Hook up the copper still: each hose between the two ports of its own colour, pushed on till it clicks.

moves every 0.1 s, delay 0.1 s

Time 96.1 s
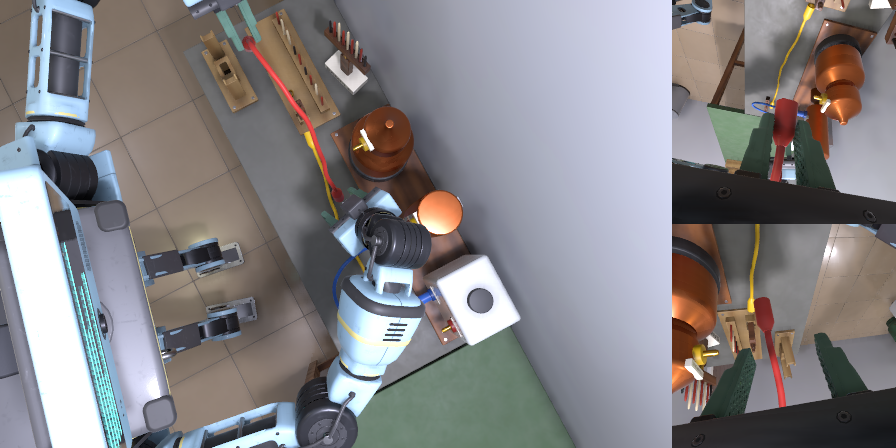C587 R503728271459584535427493432056e498702182 L467691332525585453588499547019e393692361

hold
hold
hold
hold
hold
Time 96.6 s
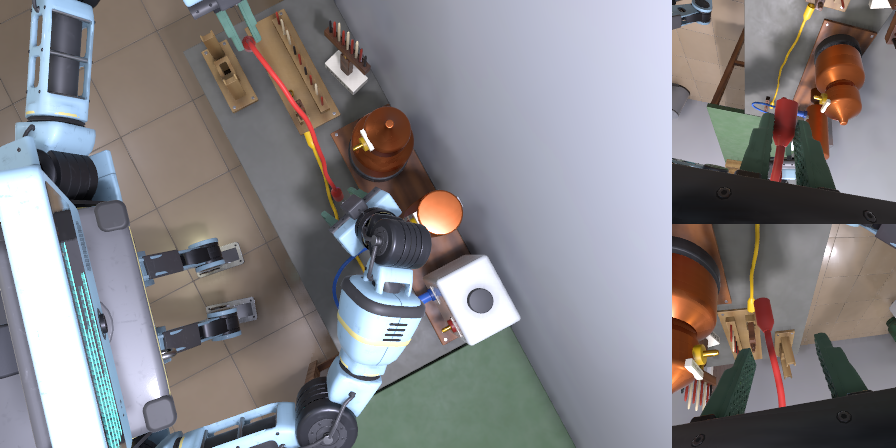C587 R503728271459584535427493432056e498702182 L467691332525585453588499547019e393692361

R503509503501500500486
R505518506503500499500
R505524508503500498500
R504525509503500498500
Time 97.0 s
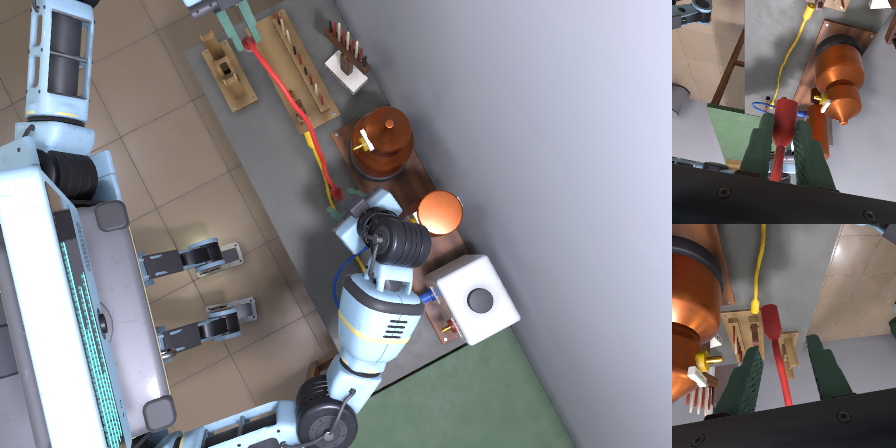C587 R504734273460584537427496432042e498706183 L467691332525585453588499547019e393692361

R499523510
R494520509
R491518508
R493515507
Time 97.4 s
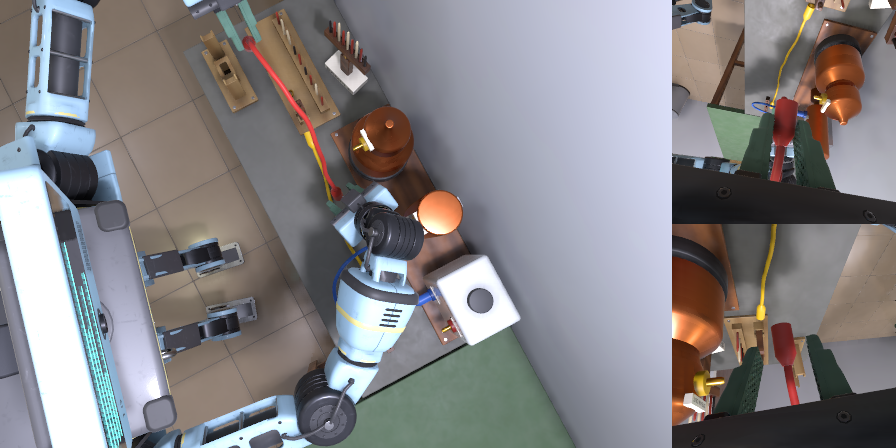C587 R503743276461584539427497432042e497710184 L467691332525585453588499547019e393692361

R496510504
R498505502
hold
hold
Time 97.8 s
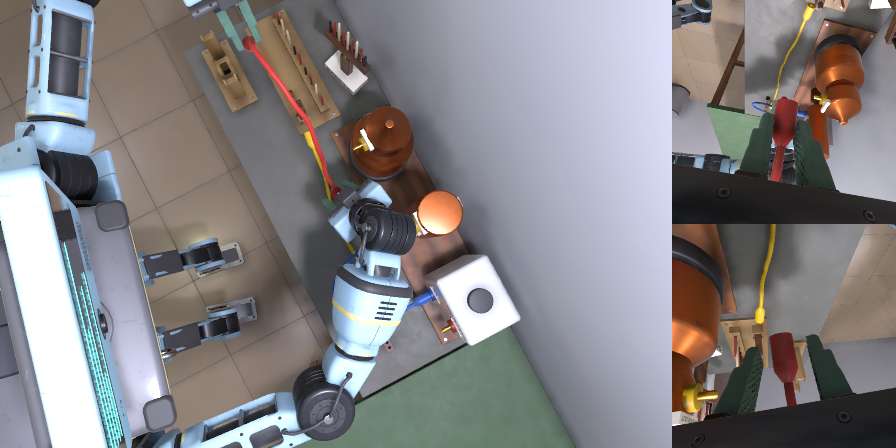C587 R501747278461584539427497432042e496712185 L467691331525585453588499547019e393692361

R500500500500500500460
R500500500500500500460
R500500500500500500463
hold
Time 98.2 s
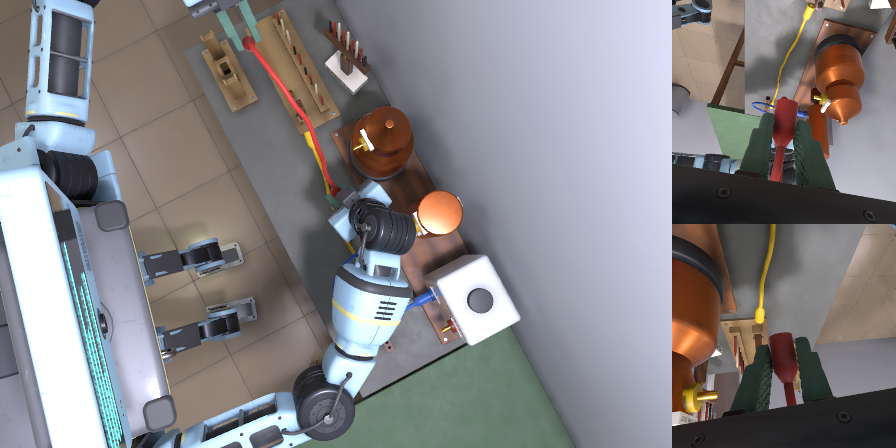C587 R501747278461584539427497432020e496712185 L467691332525585453588499547019e393692361

hold
hold
R503500495499498497500 L503503495503503498500
R506501490499495493500 L506507490506507497500
R508502485499492490500 L509511486510510497500
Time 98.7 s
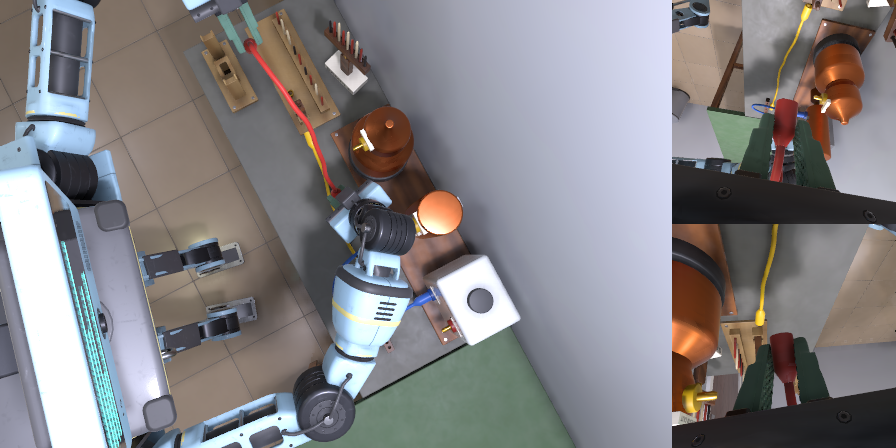C587 R502747277463585537428499430020e497712185 L468692330525586455590497544019e393692361

R510502482498490489500 L512513483512511496500
R512502480498489488500 L512513481513512496500
R512502480498489487500 L512514482513513496500
R511501480498490486500 L512514482513513496500
